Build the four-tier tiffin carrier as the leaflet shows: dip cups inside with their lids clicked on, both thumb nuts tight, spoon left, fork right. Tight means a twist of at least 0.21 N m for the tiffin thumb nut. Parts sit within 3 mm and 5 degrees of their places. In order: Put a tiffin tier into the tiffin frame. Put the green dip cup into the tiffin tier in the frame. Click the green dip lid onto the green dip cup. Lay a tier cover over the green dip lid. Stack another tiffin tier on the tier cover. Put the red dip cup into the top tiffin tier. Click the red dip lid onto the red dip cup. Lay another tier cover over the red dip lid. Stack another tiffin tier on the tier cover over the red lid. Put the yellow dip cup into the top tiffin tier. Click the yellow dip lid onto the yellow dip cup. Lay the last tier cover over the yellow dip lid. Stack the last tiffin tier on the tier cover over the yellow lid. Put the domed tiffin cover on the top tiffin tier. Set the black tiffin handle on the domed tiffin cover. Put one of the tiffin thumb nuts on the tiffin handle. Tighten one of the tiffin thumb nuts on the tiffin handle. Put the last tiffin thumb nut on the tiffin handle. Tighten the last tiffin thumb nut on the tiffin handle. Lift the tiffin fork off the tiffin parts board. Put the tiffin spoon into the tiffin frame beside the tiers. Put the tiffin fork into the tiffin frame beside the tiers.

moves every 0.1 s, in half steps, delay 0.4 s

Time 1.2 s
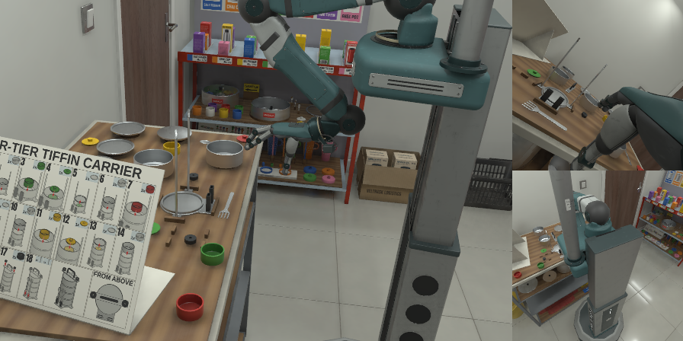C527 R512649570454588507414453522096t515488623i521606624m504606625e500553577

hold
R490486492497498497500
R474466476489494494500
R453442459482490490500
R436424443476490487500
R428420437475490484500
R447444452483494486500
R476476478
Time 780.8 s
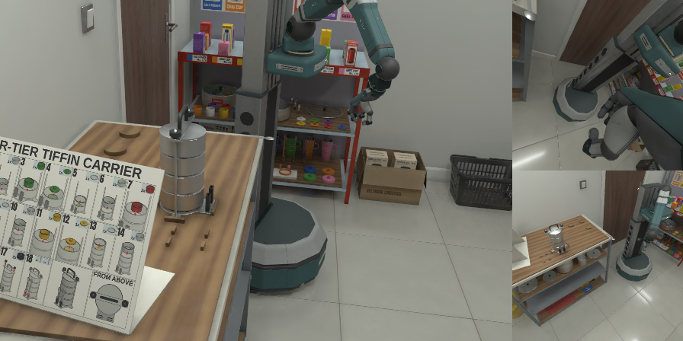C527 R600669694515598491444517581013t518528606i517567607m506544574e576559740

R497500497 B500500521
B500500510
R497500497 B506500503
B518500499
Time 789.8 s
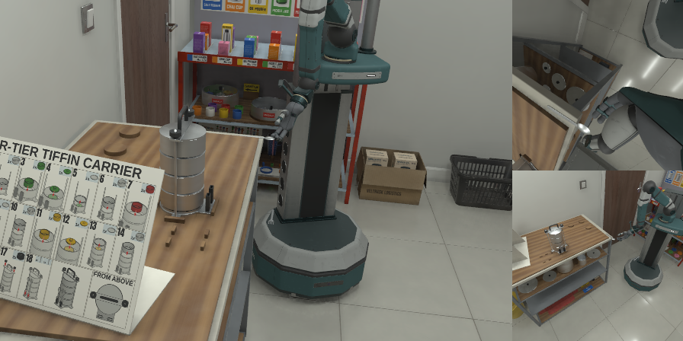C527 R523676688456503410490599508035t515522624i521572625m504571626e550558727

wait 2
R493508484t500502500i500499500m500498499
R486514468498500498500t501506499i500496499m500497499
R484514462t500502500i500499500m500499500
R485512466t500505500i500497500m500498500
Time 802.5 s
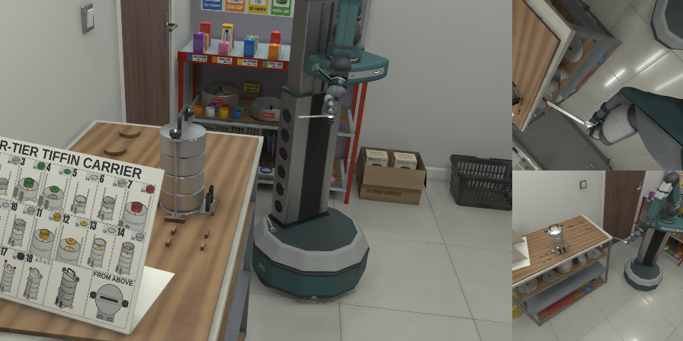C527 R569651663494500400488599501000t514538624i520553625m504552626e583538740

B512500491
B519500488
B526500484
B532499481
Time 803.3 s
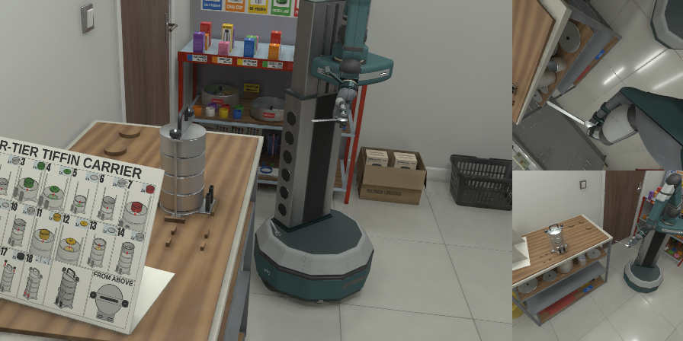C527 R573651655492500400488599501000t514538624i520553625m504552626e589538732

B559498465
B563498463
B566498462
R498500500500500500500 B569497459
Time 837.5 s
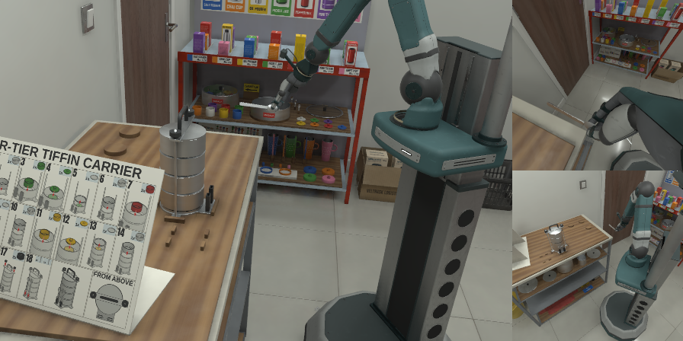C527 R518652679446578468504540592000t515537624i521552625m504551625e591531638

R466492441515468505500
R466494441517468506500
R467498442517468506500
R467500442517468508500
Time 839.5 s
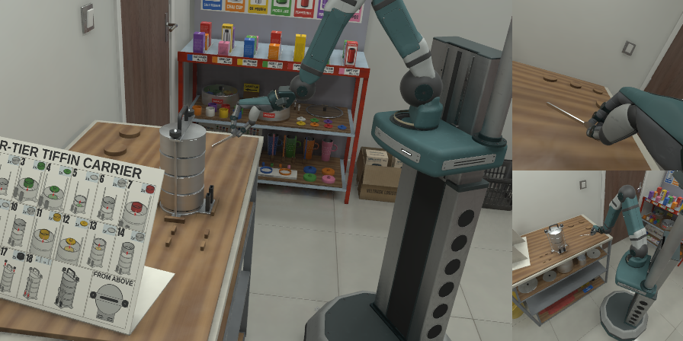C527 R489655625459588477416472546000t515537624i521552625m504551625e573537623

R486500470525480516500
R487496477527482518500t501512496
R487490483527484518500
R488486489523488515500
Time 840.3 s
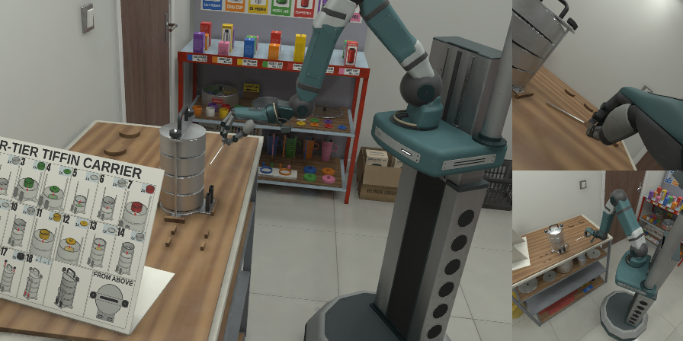C527 R483655613443582496418443504000t515537624i521552625m504551625e563544618

R500500500500500500500
hold
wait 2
R507514495500498500500
R514530491
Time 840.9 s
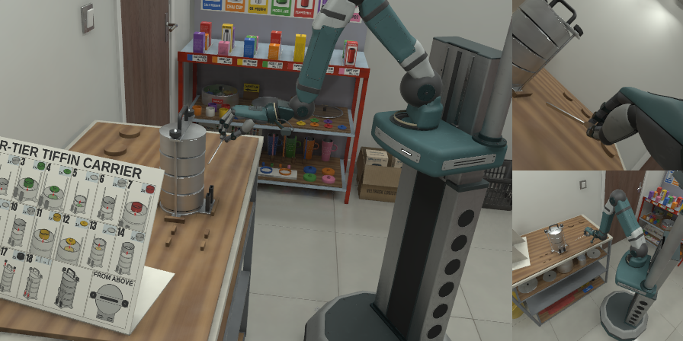C527 R482654613440580499420440500000t515537624i521552625m504551625e562544617

R519540488
R519538490500498500500
R516532491502498500500
R510528494
R502522498
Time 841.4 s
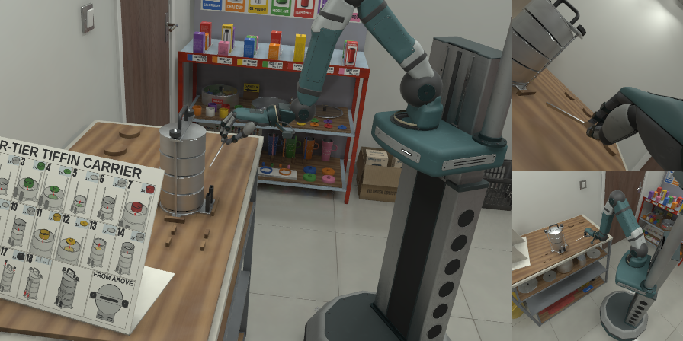C527 R484658612440580499420440499000t515537624i521552625m504551625e559548617

R498518502
R493514505
R490514506
R490512506500502500500
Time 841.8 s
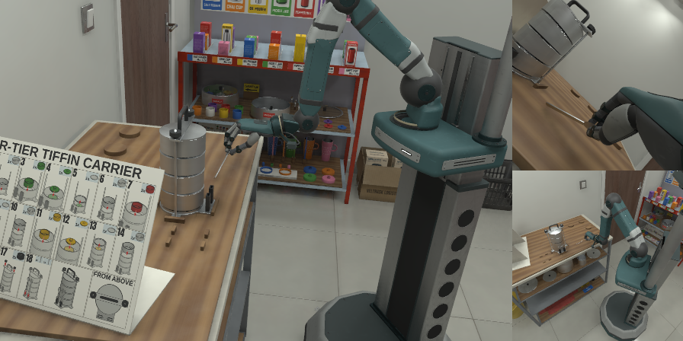C527 R486664610440580499420440497000t515537624i521552625m504551625e554552616

R490514506
R490514506
R490514506
R491514504
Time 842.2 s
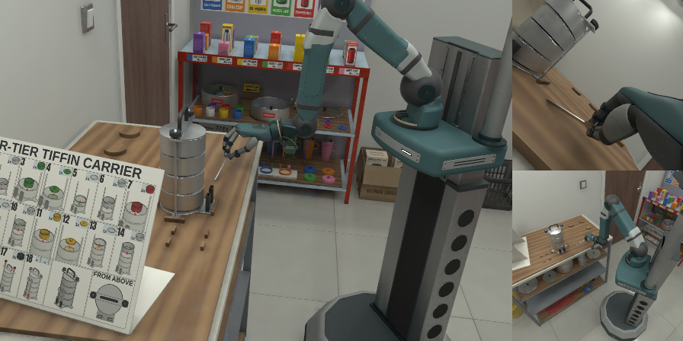C527 R485667611440580499420440498000t515537624i521552625m504551625e552555617

R491512504
R493508503500500500500
hold
hold
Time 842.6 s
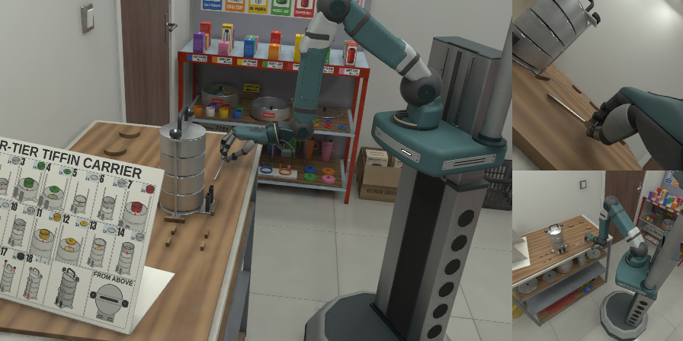C527 R483670612440580499420440499000t515537624i521552625m504551625e550557617

hold
hold
hold
hold
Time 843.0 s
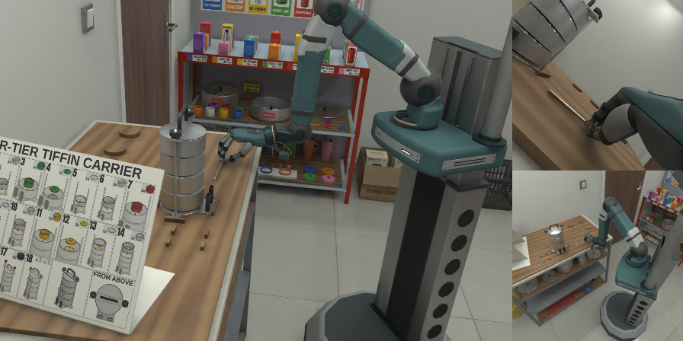C527 R482671612440580499420440499000t515537624i521552625m504551625e549559617

Rt500506498i500496499m500498499
Rt499500500i500499500m500499500
Rt500498500i500502500m500502500
Rt500496500i500504500m500505500
Rt500493499i500510499m500509499
Ri500510500m500510500
Rt500494500i500506500m500507500
hold
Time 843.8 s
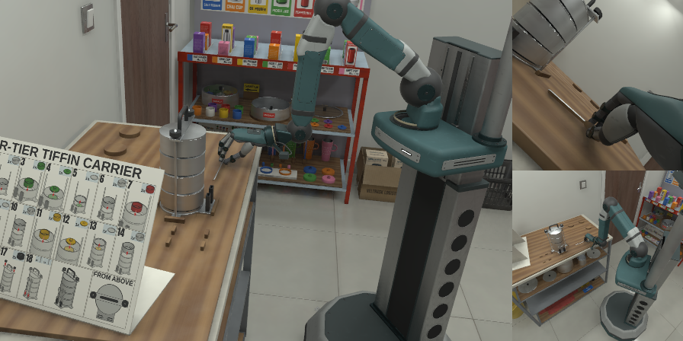C527 R482671612440580499420440499002t515535625i521553626m504552626e549559617

R504500501t501495501
R510498500
R514498501t501495501
R514498501
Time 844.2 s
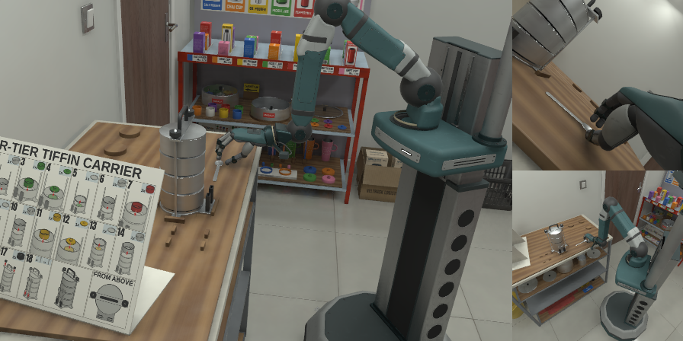C527 R482671612440580500420440499016t515531623i521563625m504562625e549559617

R512496501t500496501
R512492501
R515486499t499498501
R516476499500500498500t499503500
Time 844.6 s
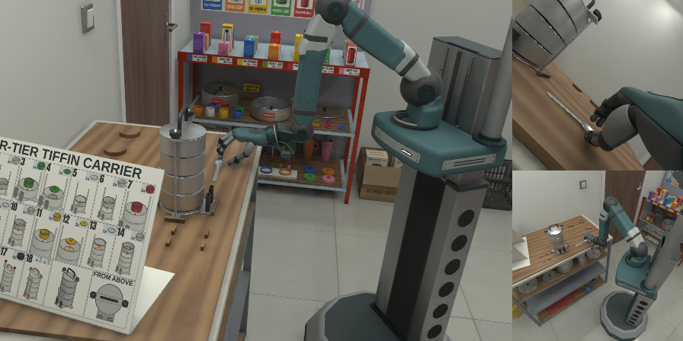C527 R484671613440580500420440499019t516529624i521562625m504563625e550558617

R511474494499500494500t500505500
R502478490499498485500t500505499
R493488484500496480500
R489492483501496478500t500502500
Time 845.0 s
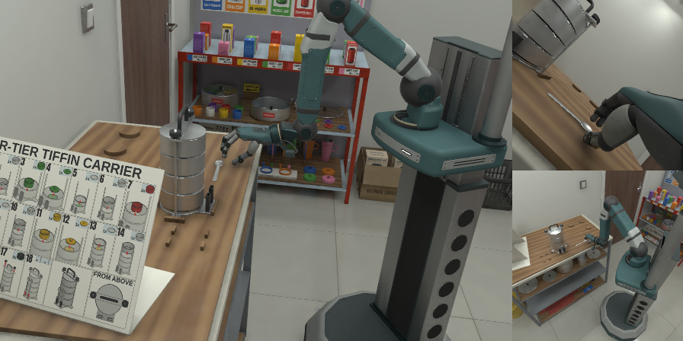C527 R487669612440580500420440499022t515525625i521562625m504563625e552555617

R487494483501496478500
R485494483501496476500
R486496481501496476500
R486494481501496476500
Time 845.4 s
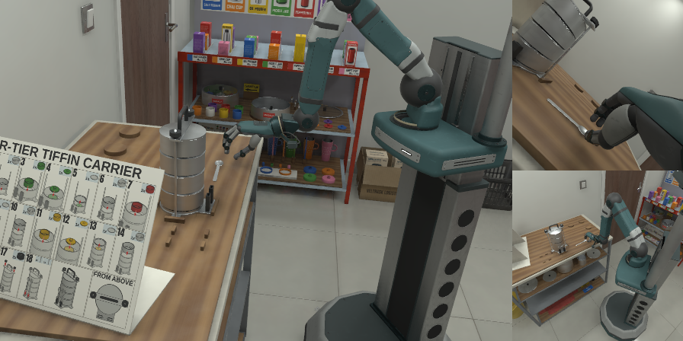C527 R487665610449586499414449497017t515531624i521562625m504563625e559548616

R486496481501496476500
R486496481501496478500
R487496483501496478500
R485496483501496476500
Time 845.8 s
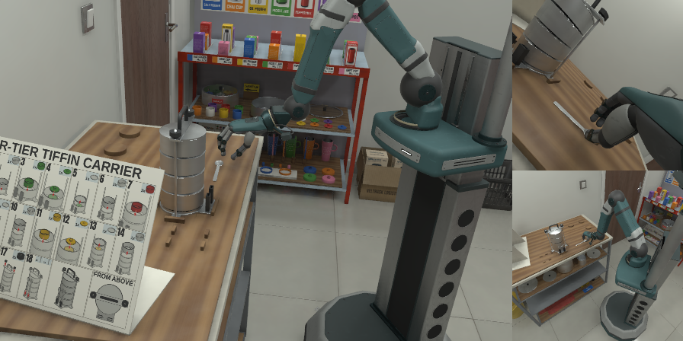C527 R485665607464593498407464495016t515531625i521562625m504563625e563544615

R485494483501496478500
R487496483502496480500
R493496486501498484500
R495498493
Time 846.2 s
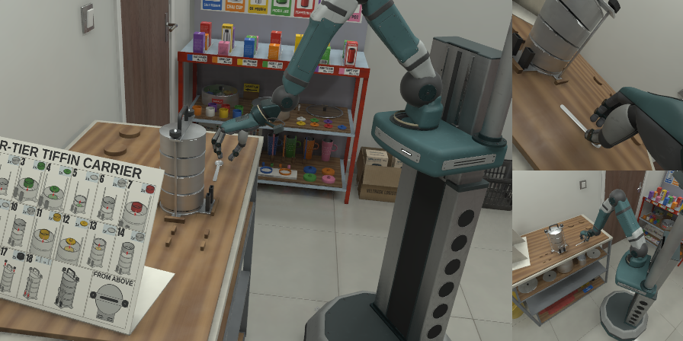C527 R483665603478598498403478492016t515531625i521562625m504563625e565542614

hold
hold
hold
hold
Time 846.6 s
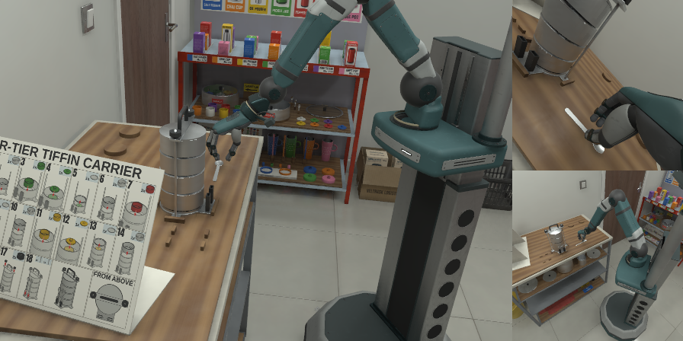C527 R481664600493600499401493490016t515531625i521562625m504563625e565542612

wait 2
Rt500499500i500502501m500499500
Rt499490502i499513503m500493496
Rt499474502i497528502m501482476
Rt500463499i496536498m501482461
Rt501466496i495530495m502488460
Rt501478496m501498473
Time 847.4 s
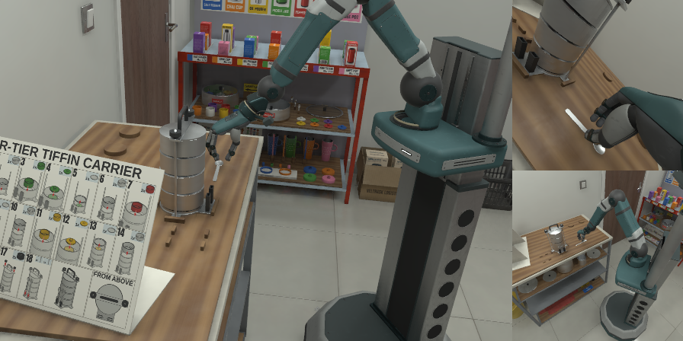C527 R481664600493600499401493490017t515531625i521564626m504562625e565542612

hold
Rm500501494
Ri500501500
hold
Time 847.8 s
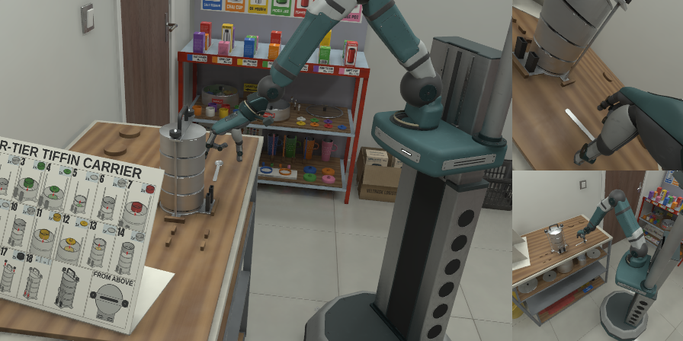C527 R481664600493600499401493490063t515494624i516601625m506542583e565542612

Rt500503501i500498501
R497508503t500516501i500482499
R492518510500502500500t500517500i500483500
R486526516t500513498i500486496
R484530517500504500500t500509492i501487483
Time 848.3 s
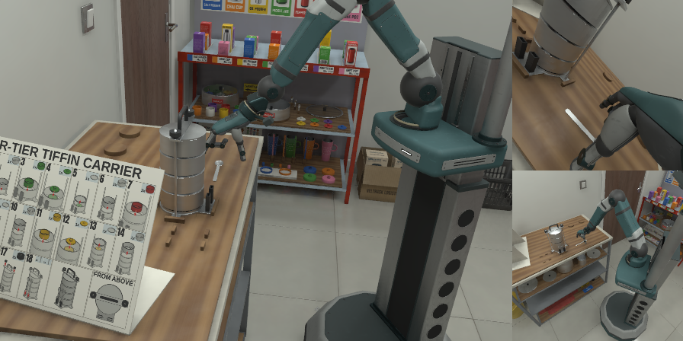C527 R481664600493600499401493490072t515487623i515606623m506544574e565542612

R486528516t500511485i501489484
R486528516500504500500t500510485i501491488
R489520512t501511489i501491497
Rt501511495i500495499
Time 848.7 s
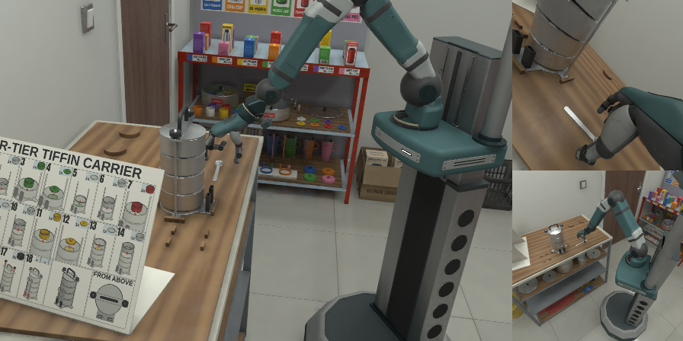C527 R479668602493600500401493491045t516505623i515587622m506544574e561546613

Rt501510498i500495500
Rt500503500i500496500
hold
Rt500499500
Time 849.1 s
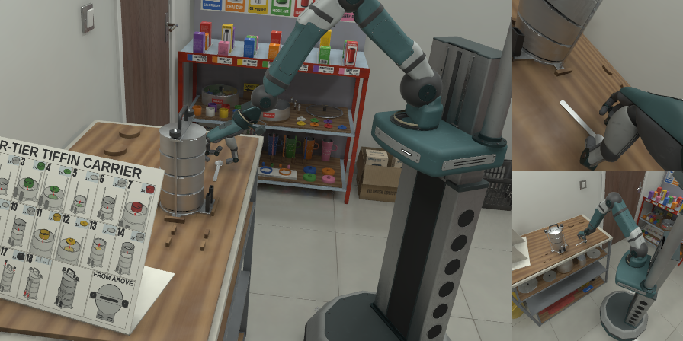C527 R477672604493600500400493493025t516518607i517572608m506544574e558549614

Rt500502500
Rt500500499i500499500
Rt500502499i500496499m500500498
Rt500501500i500498500m501500500
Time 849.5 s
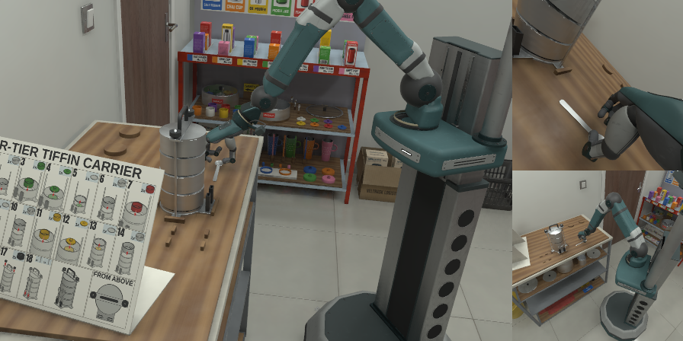C527 R477672605493600500400493493017t517524607i517568608m506543574e558549614

Rt501504500i501497499m500500499
Rt501501500i500502500m500500501
hold
R500510500t500499500m500500501
R500526500
